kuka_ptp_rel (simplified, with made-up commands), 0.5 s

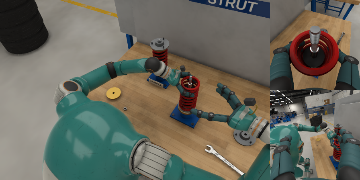R joints 43 59 54 115 -37 91 -100, 319 -295 486, 11 99 -7, 99 -12 -12, 126, tips 0 -75 146, 12 74 147, -12 74 147. L joints 87 30 -42 110 -127 69 -71, 513 -146 252, 36 -73 -58, -90 -44 -1, 64, tips 0 43 144, 12 -35 145, -12 -41 146. Torso joints 381. Base. Camera -118 -428 1076, 43 47 -77, 63 -76 -12

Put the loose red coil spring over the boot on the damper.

R: PTP_REL {A1 0.01, A2 -0.01, A3 -0.04, A4 -0.08, A5 -0.02, A6 0.04, A7 -0.05}
L: PTP_REL {A1 -0.68, A2 -0.08, A3 -0.49, A4 -0.12, A5 -0.61, A6 -0.66, A7 -0.20}
L: GRIP(52.1)
L: SET_thumb({thumb_x 0.0, thumb_y 35.9, thumb_z 8.1})
L: SET_index({index_x 0.0, index_y -26.0, index_z 6.0})
L: SET_middle({middle_x 0.0, middle_y -35.5, middle_z 9.9})
